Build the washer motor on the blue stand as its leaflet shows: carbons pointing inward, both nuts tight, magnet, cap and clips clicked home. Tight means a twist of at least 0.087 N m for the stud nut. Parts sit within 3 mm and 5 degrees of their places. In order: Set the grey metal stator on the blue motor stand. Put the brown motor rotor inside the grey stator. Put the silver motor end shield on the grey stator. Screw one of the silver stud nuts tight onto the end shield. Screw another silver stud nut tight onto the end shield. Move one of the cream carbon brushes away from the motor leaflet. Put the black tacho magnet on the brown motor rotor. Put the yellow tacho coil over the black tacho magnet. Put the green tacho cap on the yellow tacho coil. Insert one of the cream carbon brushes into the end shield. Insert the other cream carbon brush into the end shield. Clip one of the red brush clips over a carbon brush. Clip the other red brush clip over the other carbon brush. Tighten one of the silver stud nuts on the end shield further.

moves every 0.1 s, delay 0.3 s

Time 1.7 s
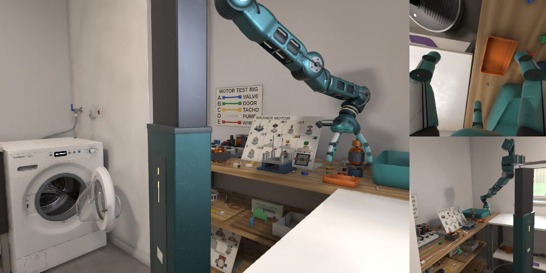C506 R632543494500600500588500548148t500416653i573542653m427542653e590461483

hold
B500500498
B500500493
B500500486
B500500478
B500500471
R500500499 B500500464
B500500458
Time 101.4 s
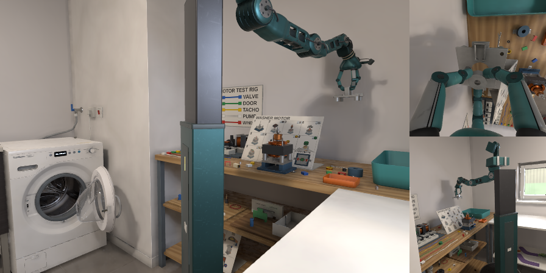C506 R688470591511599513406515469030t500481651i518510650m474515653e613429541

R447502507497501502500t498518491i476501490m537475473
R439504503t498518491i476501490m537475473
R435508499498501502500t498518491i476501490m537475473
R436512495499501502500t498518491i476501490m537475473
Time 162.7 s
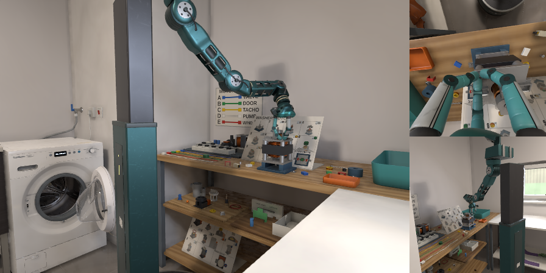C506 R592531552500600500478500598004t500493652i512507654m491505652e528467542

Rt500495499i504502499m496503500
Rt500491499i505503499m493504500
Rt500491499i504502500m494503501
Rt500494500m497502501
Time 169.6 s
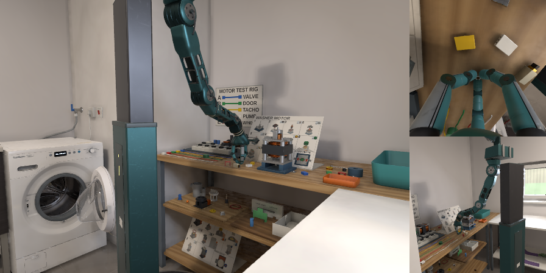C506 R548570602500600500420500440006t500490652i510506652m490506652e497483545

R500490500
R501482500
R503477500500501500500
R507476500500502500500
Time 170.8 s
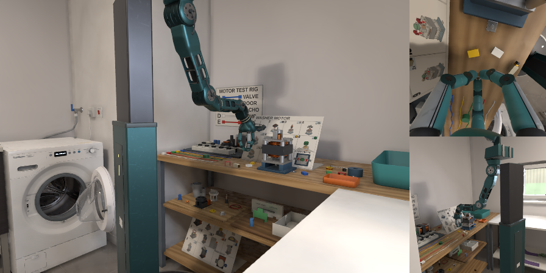C506 R559551601500600499414500449006t500490652i510506652m490506652e498483544

R530464487499511500500
R529465486499512500500
R527466485500512500500
R523468485500511500500
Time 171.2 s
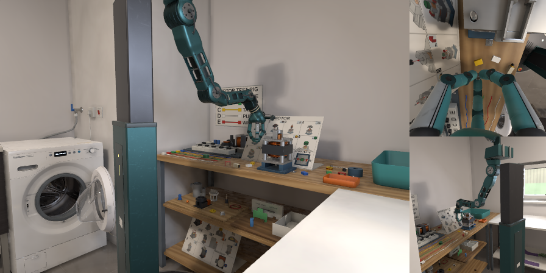C506 R571537597500600499407500463006t500490652i510506652m490506652e505480546

R521470485500510500500
R518474486500509500500
R515478487500508500500
R512486489500507500500
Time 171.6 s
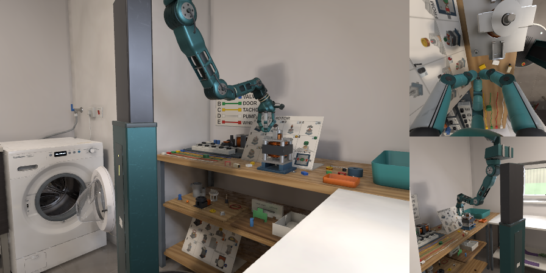C506 R581524591500600499402500479006t500490652i510506652m490506652e512476547

R509495491500505500500
R506507494500503500500
R504516497500502500500
R501521498
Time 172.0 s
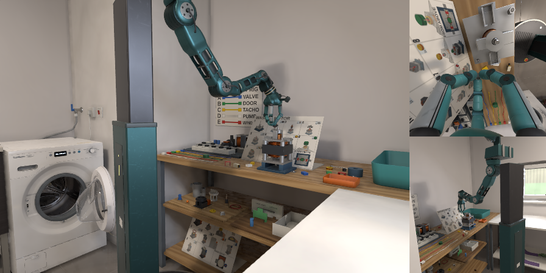C506 R588516586500600500401500490006t500490652i510506652m490506652e517473547

R500520499
R499513500
hold
hold
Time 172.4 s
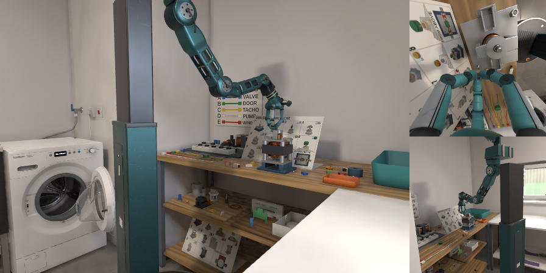C506 R589522584500600500400500492006t500490652i510506652m490506652e517473547

hold
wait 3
R500502500
R500505499
R500506499
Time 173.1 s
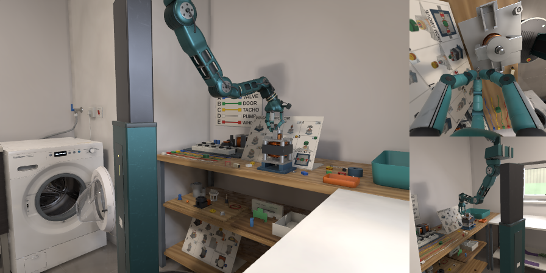C506 R589524585500600500400500492006t500490652i510506652m490506652e517474546

R501505499
R501504500
R500504500
R500504500
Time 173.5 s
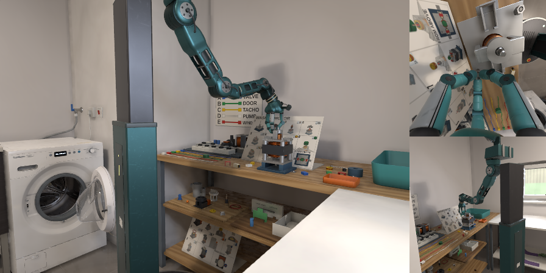C506 R589526584500600500400500492006t500490652i510506652m490506652e517474546

R500504500
R500504500
R500504500
R500504500
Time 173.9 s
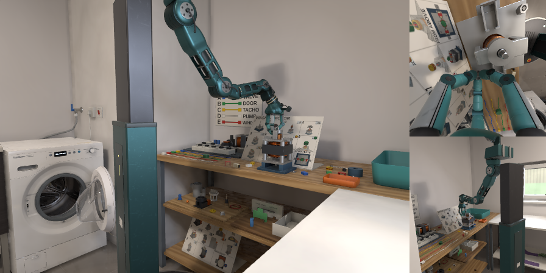C506 R589528584500600500400500492006t500490652i510506652m490506652e517474546

R500504500500501500500
R500503500500509500500
R500501500500517500500
R500500500500521500500
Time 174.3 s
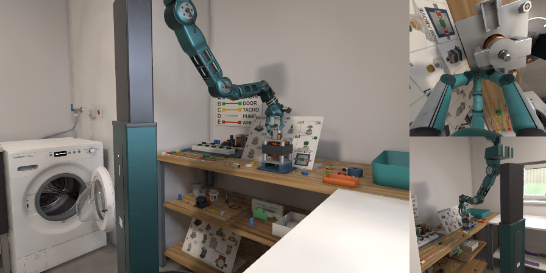C506 R589530584500600500400500492006t500490652i510506652m490506652e517474546

R500500500500520500500
R500501500500513500500
hold
hold
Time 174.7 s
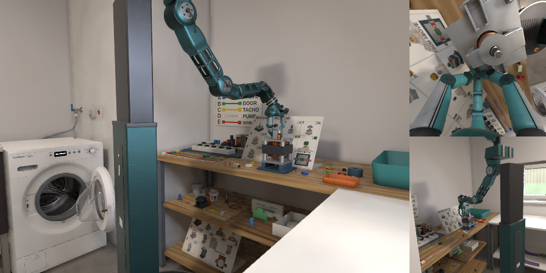C506 R589530584500600500401500515006t500490652i510506652m490506652e518472548

hold
R500500500t500503499i496498498m503498499
Rt500499500i500500501m501500500
Ri501500500m499500500
Rt500498500i501501500m499501500
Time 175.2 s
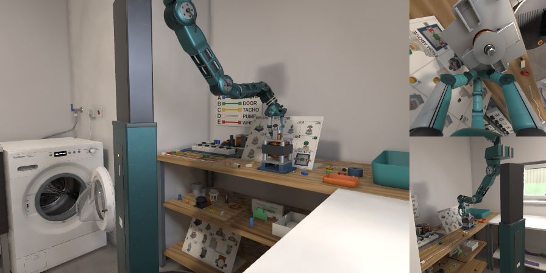C506 R589530584500600500403500523006t500490652i510506652m490506652e518471549

Ri501501499m498501499
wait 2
Rt500499500m500500501
R500500502t500498500
R501500507
R500500510
R497499510
R493500506
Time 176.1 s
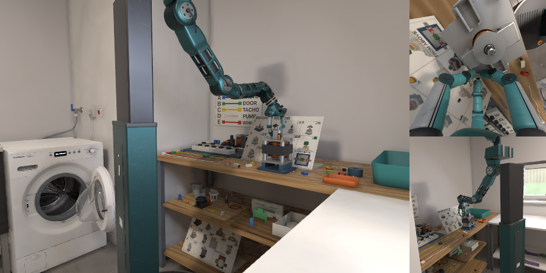C506 R589530584500600500403500523011t500487652i512507652m487507652e518471550

R490500499
R490501493
R493500489
R496501485t500503499
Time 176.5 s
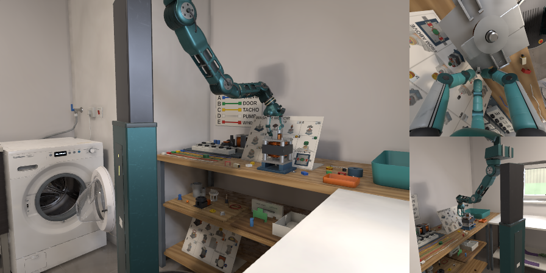C506 R588530588500600500403500523013t500485653i513508652m488507653e518470551

R499502481t500505498
R501502481t500508497
R505500488t500509497
R510499495
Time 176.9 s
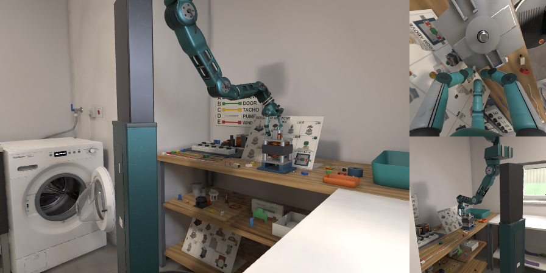C506 R586530586501600501402501522016t500480655i513507652m488507653e515473549

R513500501t500499500i502501501
R515500504
R514500506m505497498
R510500507m506496497
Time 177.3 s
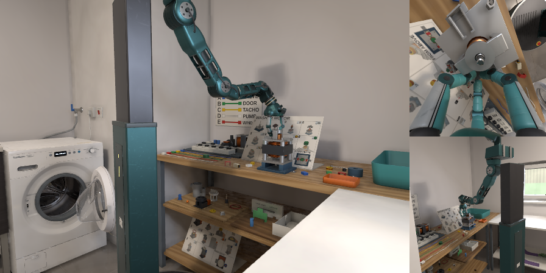C506 R587530581499600500403499523012t500488652i512507652m485509654e517473547

R503500510m506497496
R497499511m501499499
R493499512i499499500
R489500512m498501501
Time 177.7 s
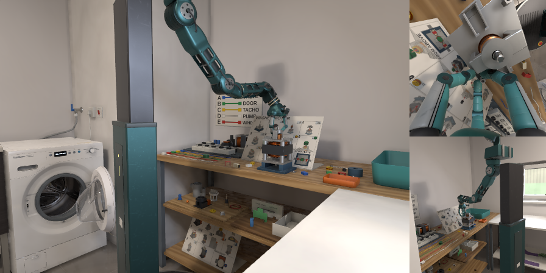C506 R592530584499600500403499523013t500486652i513507652m487508653e521470550

R487500510i494496498
R488500504i491495497
R489500498i493496497
R491501491i499499499
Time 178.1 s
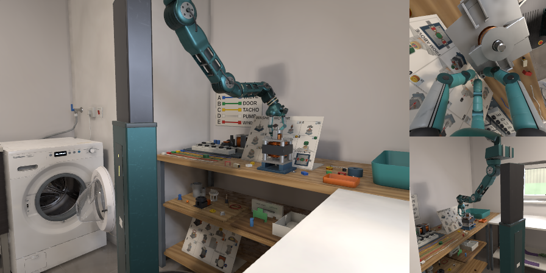C506 R590530587500600500403500523016t500486652i519511655m488507652e520469552

R494500487i501501500
R497501483t500501500
R500501480
R502502478498502501500
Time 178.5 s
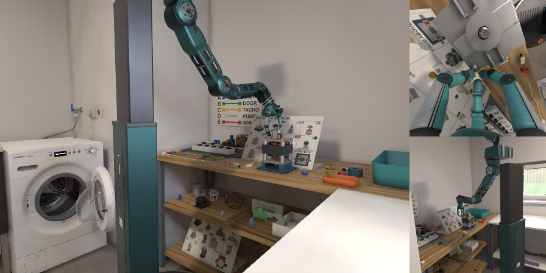C506 R586530588500600501403500523011t500485653i510506652m488507652e516472550

R505501483t500507497
R509499493
R512500501t500501500i502501501
R514501505m504498499
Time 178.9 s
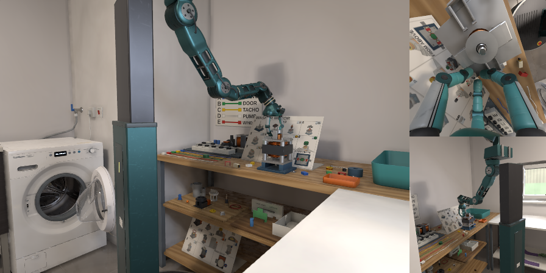C506 R587530582500600500403500523014t500483654i512507652m488507652e515474547

R515500507m506497499
R511500507t500499500m507496498
R504499509m506496498
R497499511m501499499
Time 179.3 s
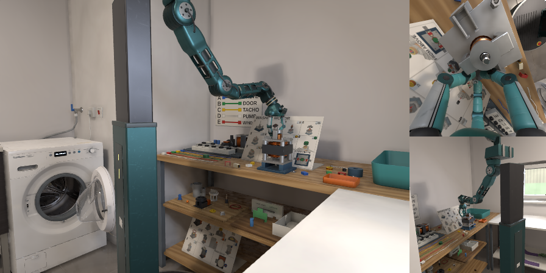C506 R589530582500600500403500523015t500486652i512507652m483510654e519472548

R492499512m499501500
R489500512i498499499
R487500511i494497497
R488500504i492495497
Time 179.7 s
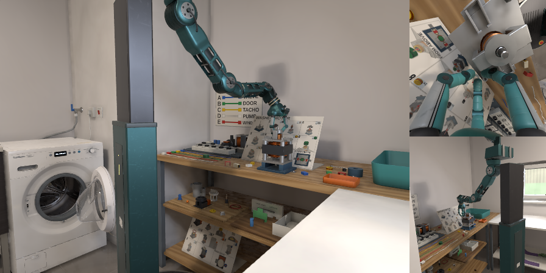C506 R592530585500600500403500524013t500485652i515508653m489506652e521468551

R489500497i493496497
R491500491i499499500
R494500487i501501501
R496501483t500503499
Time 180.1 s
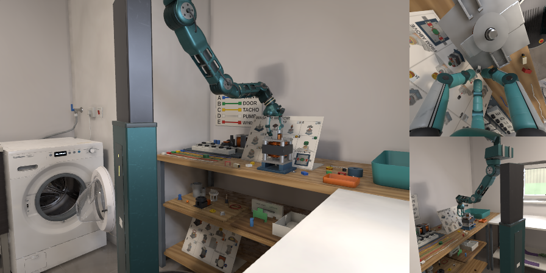C506 R587530588500600500403500524013t500485652i513507652m488507652e518470552

R499502480
R501501483t500509497
R506500490t500508497
R510500496t500503499
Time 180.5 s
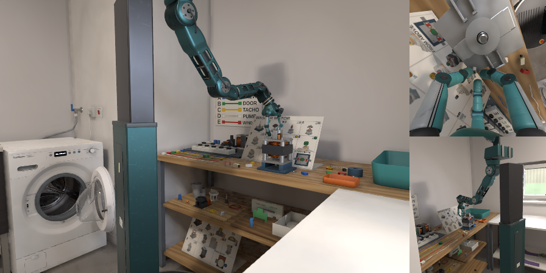C506 R586530586501600501403501523016t500479655i512507652m488507652e515474549

R513501500i502501501
R515501504t500498501
R515500506m505497498
R510499507m507496497
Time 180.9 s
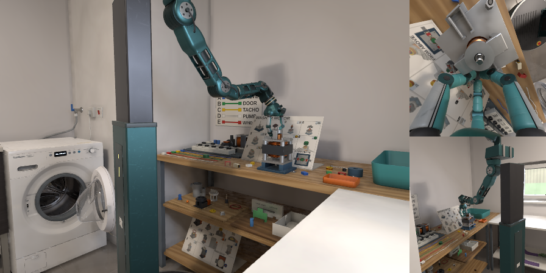C506 R587530581500600500403500523011t500488652i511506652m485508653e517473547

R503499510t500499500m506496497
R497499512m502499499
R493499512m499500500
R489500511i497498498m498501501
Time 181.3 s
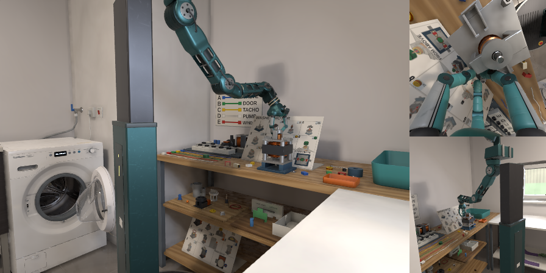C506 R592530583500600500403500524012t500486652i512507653m487508653e521470550

R487500510
R487500505i492495496
R489500498i494496497
R491501491i499499499
